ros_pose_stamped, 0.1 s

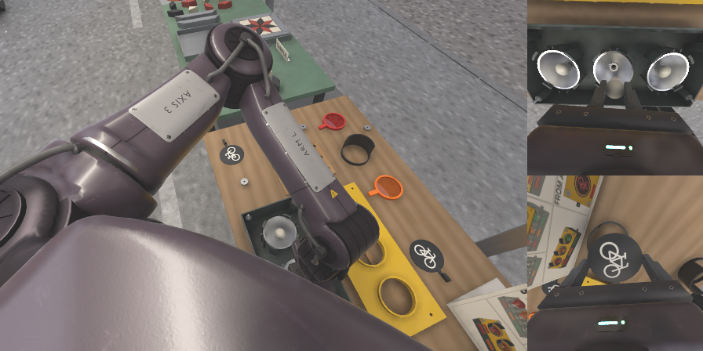R 202 -480 139, 0 0 -100, -99 16 0, 99. L 242 -13 149, 0 0 -100, -71 -71 0, 30. Base. Camera 116 27 745, 47 25 -85, 47 -88 0
right_pose: {position: {x: 0.2019, y: -0.4801, z: 0.1391}, orientation: {x: 0.649, y: -0.761, z: -0.002, w: 0.001}}
right_gripper: {position: 0.0986}
left_pose: {position: {x: 0.2421, y: -0.0132, z: 0.1492}, orientation: {x: -0.923, y: 0.384, z: 0.001, w: 0.002}}
left_gripper: {position: 0.0304}
base: {forward: 0.0000, left: 0.0000, turn_left: 0.000}

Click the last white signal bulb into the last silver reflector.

right_pose: {position: {x: 0.2009, y: -0.4802, z: 0.1393}, orientation: {x: 0.649, y: -0.761, z: -0.001, w: 0.000}}
right_gripper: {position: 0.0926}
left_pose: {position: {x: 0.2411, y: -0.0132, z: 0.1495}, orientation: {x: -0.923, y: 0.384, z: 0.000, w: 0.003}}
left_gripper: {position: 0.0226}
base: {forward: 0.0031, left: -0.0123, turn_left: 0.049}
